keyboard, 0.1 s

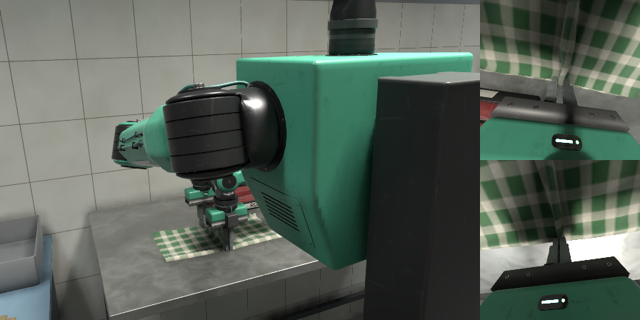R -49 553 1057, 1 100 0, 90 0 44, 2. L -130 552 1228, 0 100 1, -90 1 -43, 11. Base. Camera 567, -1 27 96, 100 3 0

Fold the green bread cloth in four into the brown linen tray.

R> z2 L> x3
